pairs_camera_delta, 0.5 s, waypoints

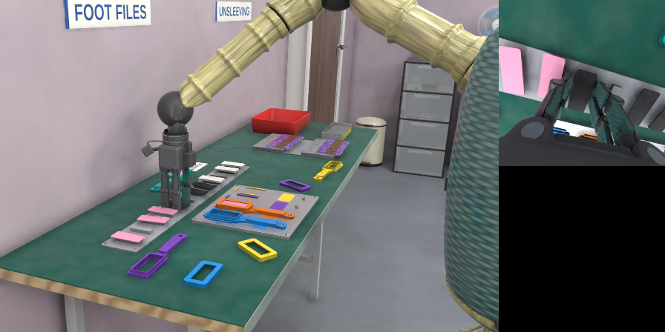R -185 84 1343, -3 96 29, 35 -26 90, 39. Camera 503, 3 -96 -29

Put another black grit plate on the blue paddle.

position x=+0 y=-6 z=-2 grip=-12
